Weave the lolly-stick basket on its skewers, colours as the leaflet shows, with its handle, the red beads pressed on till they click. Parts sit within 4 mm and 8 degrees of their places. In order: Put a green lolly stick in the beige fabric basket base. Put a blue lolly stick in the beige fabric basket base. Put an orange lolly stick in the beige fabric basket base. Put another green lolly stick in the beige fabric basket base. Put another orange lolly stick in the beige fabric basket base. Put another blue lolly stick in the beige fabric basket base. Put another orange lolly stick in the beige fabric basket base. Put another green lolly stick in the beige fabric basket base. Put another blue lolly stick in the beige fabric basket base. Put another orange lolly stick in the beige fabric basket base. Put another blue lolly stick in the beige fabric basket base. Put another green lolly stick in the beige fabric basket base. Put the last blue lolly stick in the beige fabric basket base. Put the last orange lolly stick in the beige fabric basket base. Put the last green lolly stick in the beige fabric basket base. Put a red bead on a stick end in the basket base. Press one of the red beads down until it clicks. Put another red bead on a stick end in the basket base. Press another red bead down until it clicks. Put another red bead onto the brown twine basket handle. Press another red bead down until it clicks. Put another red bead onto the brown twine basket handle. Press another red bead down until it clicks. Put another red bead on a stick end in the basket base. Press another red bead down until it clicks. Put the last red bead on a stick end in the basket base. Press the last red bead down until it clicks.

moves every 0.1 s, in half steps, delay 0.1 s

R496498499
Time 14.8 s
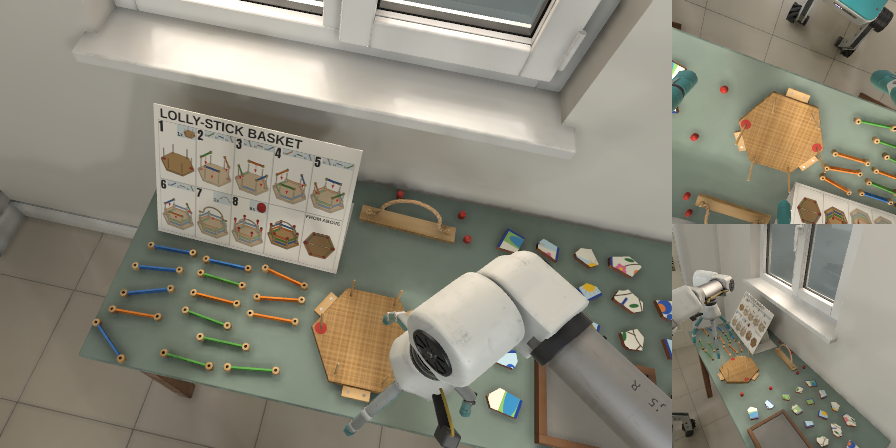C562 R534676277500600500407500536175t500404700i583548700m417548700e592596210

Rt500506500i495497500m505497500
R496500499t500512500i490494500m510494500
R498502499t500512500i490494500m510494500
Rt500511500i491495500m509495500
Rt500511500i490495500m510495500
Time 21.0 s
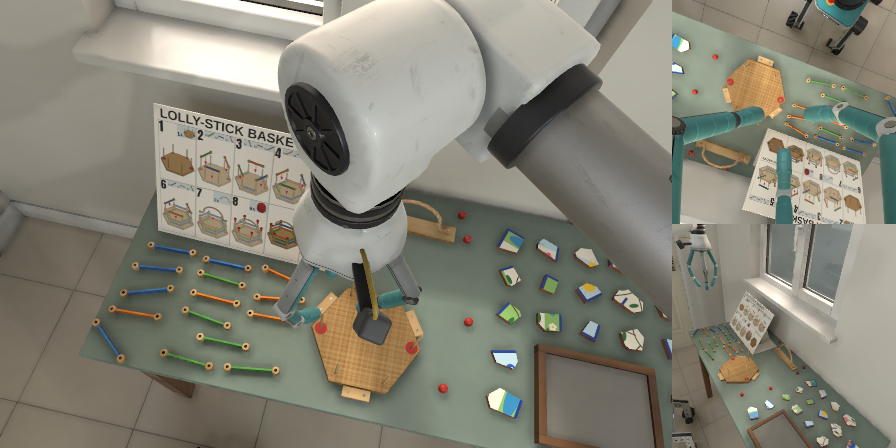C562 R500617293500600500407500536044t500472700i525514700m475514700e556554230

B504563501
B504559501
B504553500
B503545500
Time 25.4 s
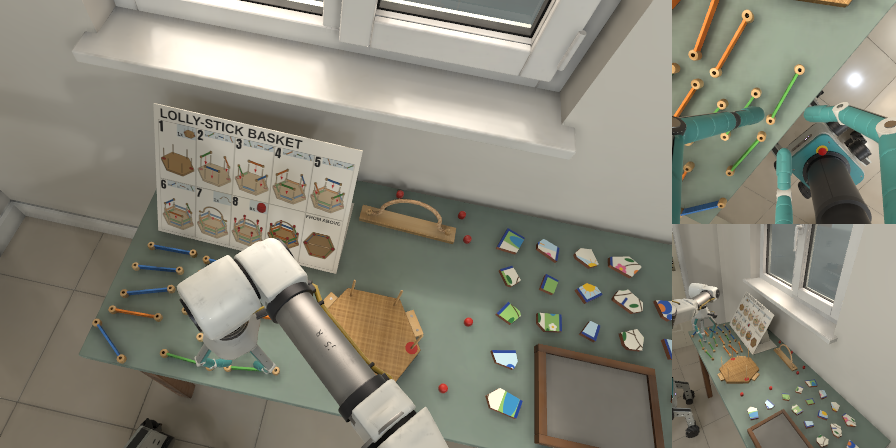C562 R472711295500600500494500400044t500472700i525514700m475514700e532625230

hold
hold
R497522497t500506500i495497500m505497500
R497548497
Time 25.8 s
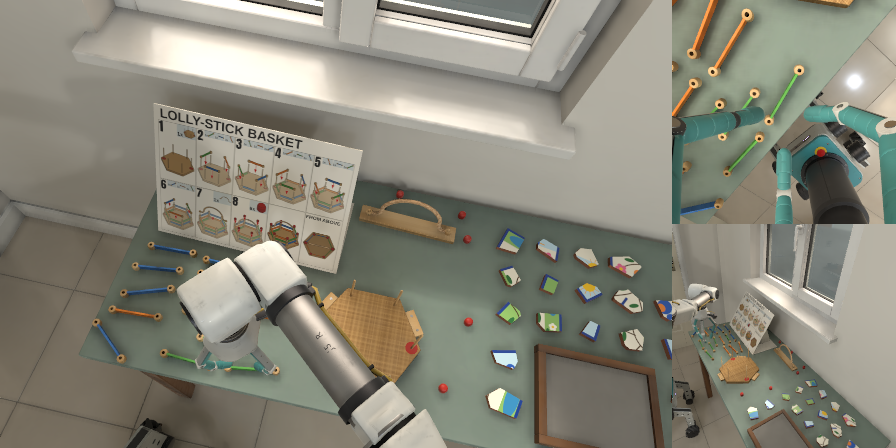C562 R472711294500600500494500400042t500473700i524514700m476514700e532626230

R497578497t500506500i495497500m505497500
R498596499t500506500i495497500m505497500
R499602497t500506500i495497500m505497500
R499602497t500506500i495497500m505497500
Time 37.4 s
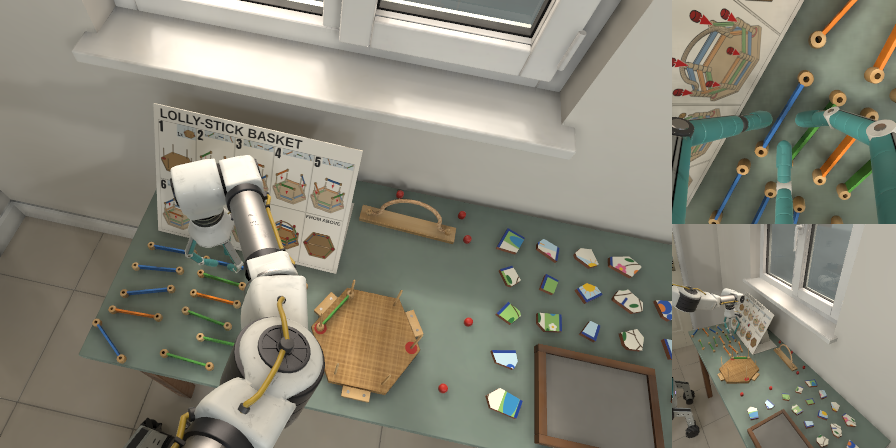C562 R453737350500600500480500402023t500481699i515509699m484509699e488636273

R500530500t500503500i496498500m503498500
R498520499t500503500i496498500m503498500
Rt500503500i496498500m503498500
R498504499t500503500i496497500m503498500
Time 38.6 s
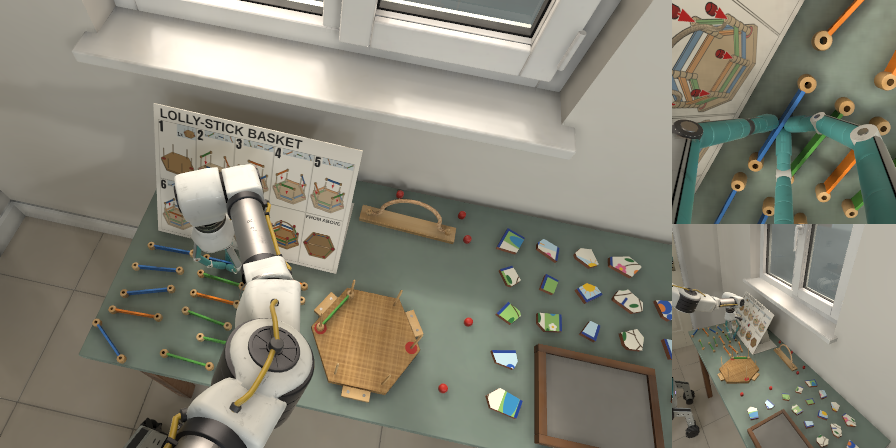C562 R454740350500600500480500402005t500487699i507503700m495503700e487637273

R507414485t500523490i468482483m527484484
R517396468t500531485i458477474m537479475
R532388450497500501500t500529487i460478475
R548396428
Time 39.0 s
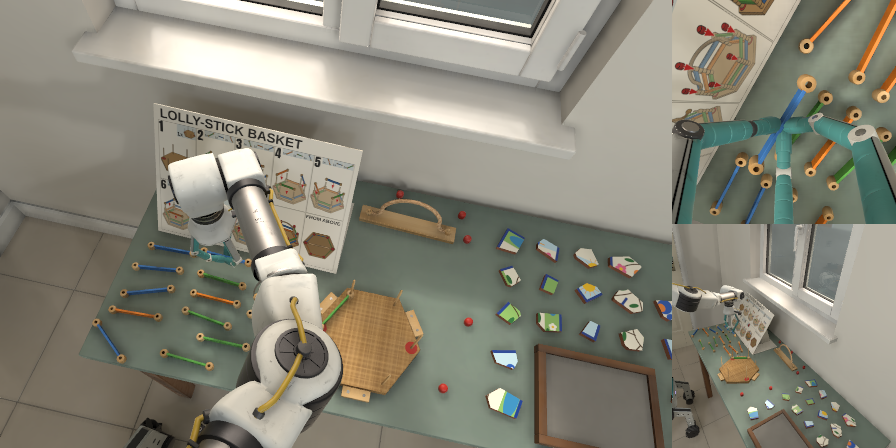C562 R456725347501600501480501402000t500491697i504502699m497501699e497631270

R560410411
R569432397
R574450388
R580468384
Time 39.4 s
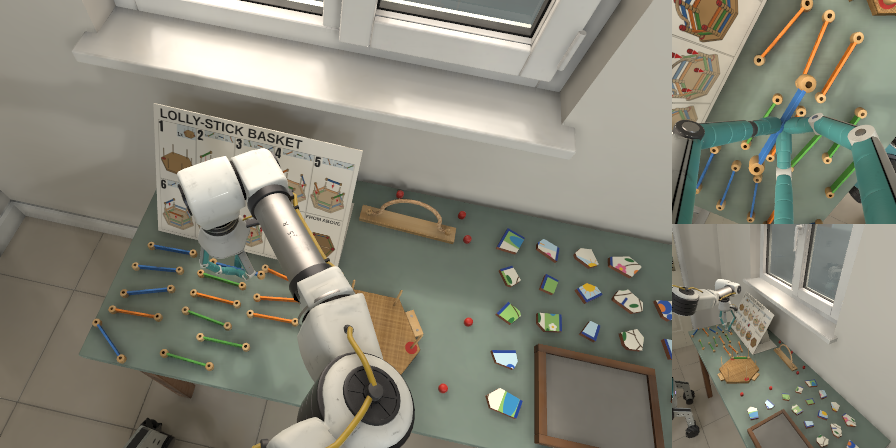C562 R467713331500600500480500402000t500491697i504502699m497501699e515626257

R582480382
R591490389496500501500
R600494399
R611496411
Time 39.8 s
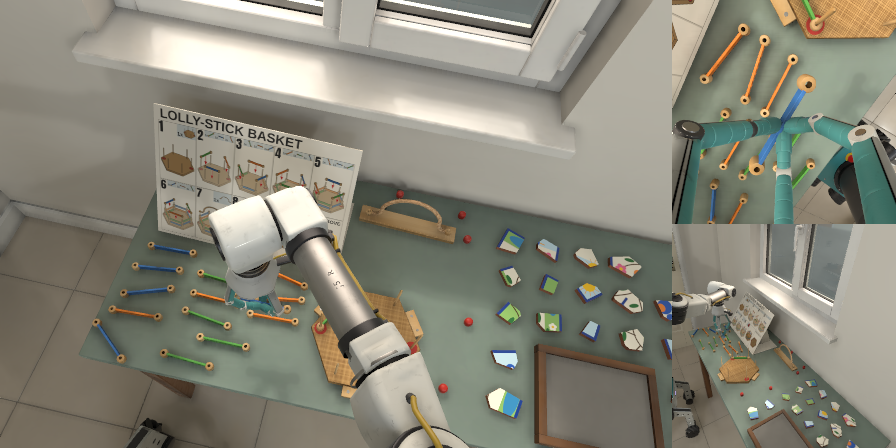C562 R482710313500600500480500402000t500491697i504502699m497502699e528623239

R618496422
R624498428
R624498432498498499500
R628498436
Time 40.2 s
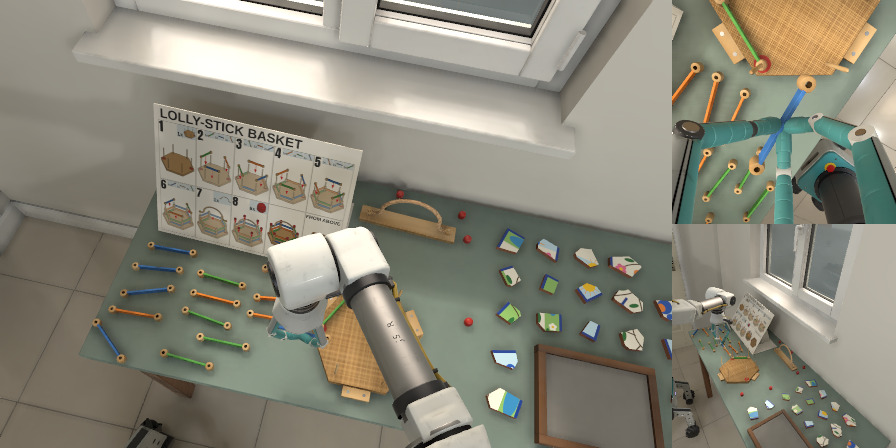C562 R501710301500600499480499402000t500491697i504502699m497502699e537619223

R624498439498500499500
R611500447498500499500
R594504454
R563510469
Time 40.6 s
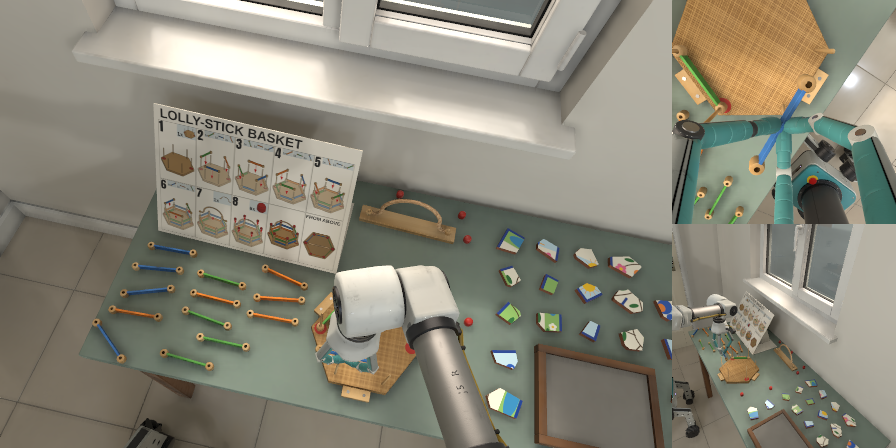C562 R520711292500600498480498402000t500491697i504502699m497502699e540615210

R538516481
R516514491
hold
hold
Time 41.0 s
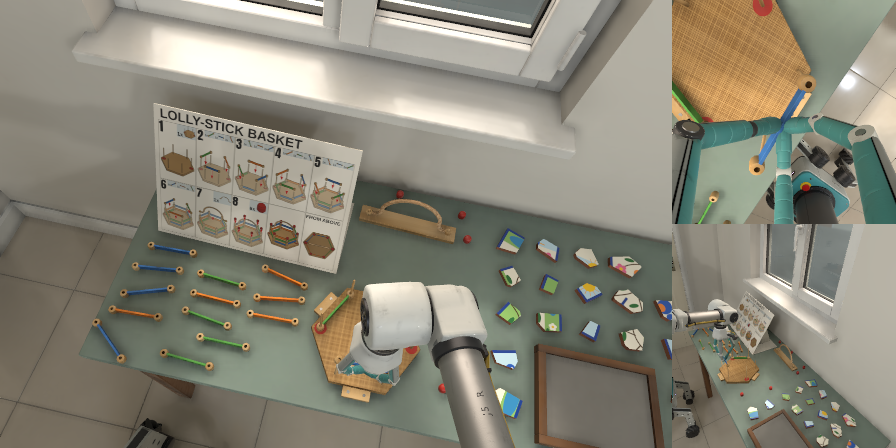C562 R525713290500600497480497402000t500491697i504502699m497502699e541615208

hold
hold
R496498499496500499500
R494502498489500496500
R492504499485502495500
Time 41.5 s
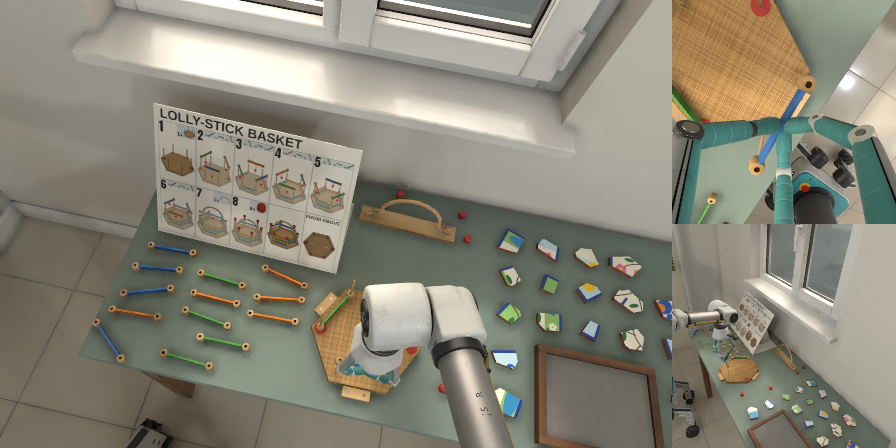C562 R525714290500600496480496402000t500491697i504502699m497502699e540615209

R494508500
R496508501
R496508499498500499500
R496508499
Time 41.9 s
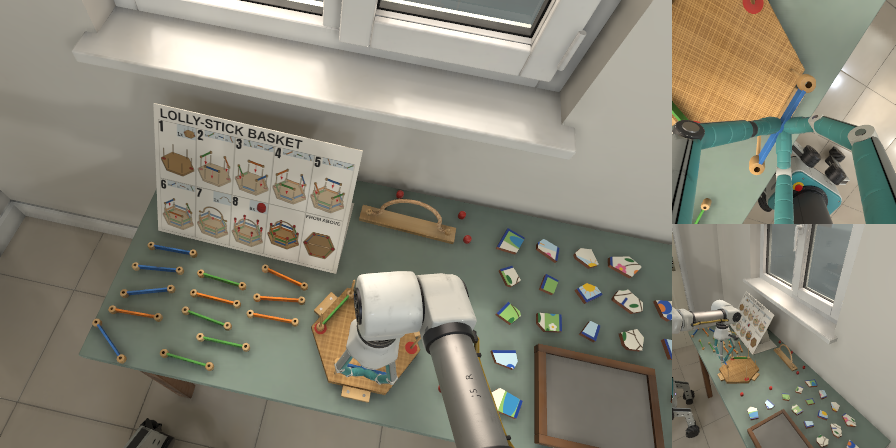C562 R525715289502600490480491403000t500491697i504502699m497502699e539616213

R496510499
R496508499
hold
hold
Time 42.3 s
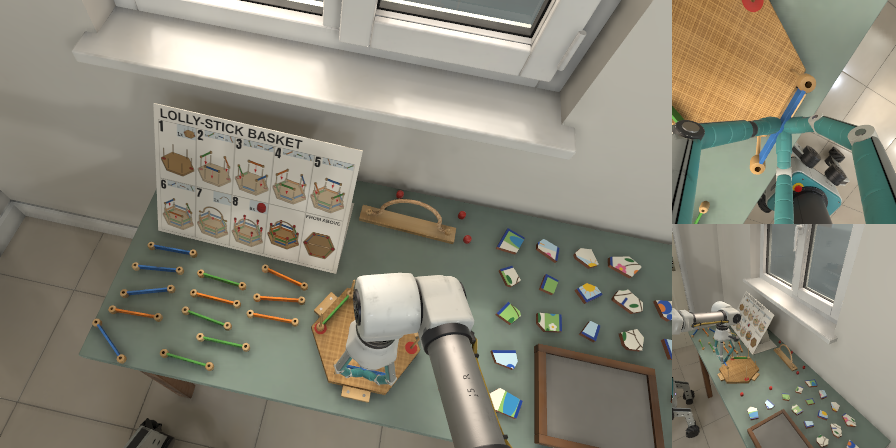C562 R525717289502600490480491402000t500491697i504502699m497502699e539617213

hold
R498514499
R498532499
R498558499
R499576497
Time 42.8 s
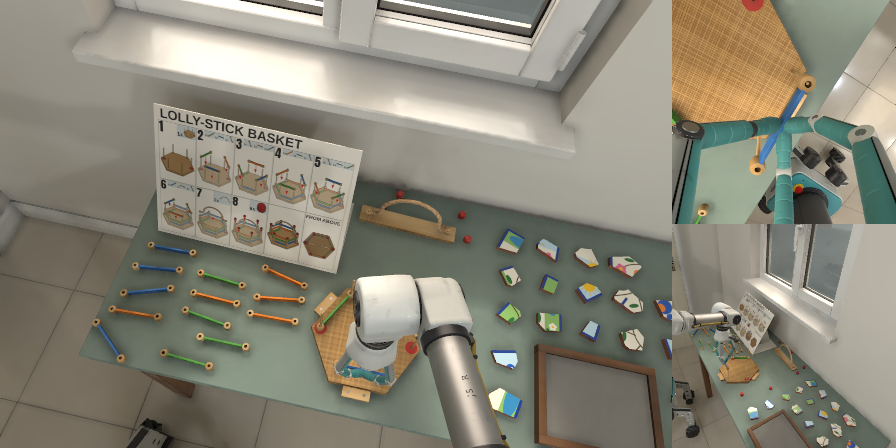C562 R525720289502600490480491402000t500491697i504502699m497502699e538619214

R496582499
R497578497
R496562499
R497546497
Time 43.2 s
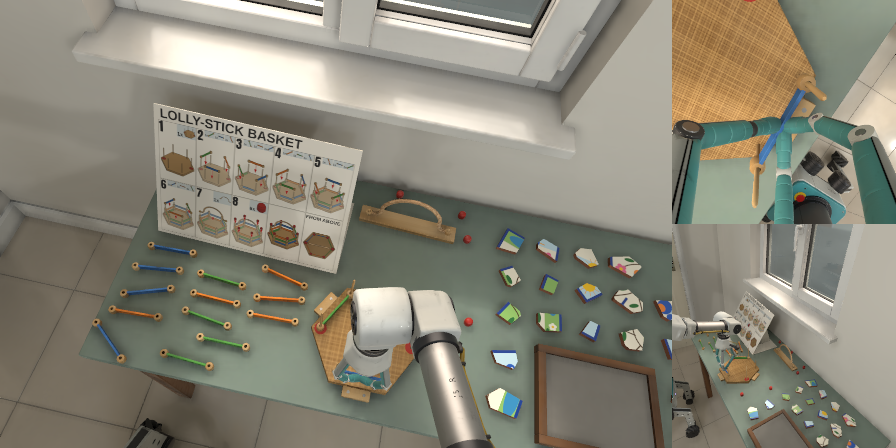C562 R525733289502599490480490403000t500491697i504502699m497501699e536625216

R497526497
hold
hold
hold
